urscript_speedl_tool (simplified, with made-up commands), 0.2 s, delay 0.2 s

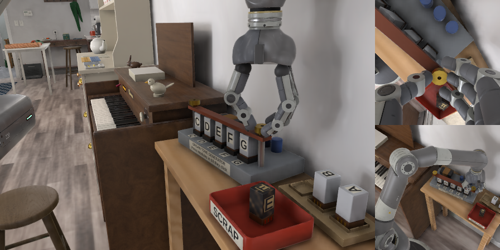R 137 195 593, 0 100 0, 94 0 -34, 23, tips 0 -21 175, 30 15 177, 0 26 179, -30 15 176. Camera 1130, -1 32 95, 100 4 0

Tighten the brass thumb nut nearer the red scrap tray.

speedl(in_tool([0.003, -0.001, 0.004, 0.00, -0.03, 2.00]), a=5)
rq_move(241)
set_thumb([0.000, 0.000, 0.000])
set_index([0.000, 0.000, 0.000])
set_middle([0.000, 0.000, 0.000])
set_ring([0.000, 0.000, 0.000])
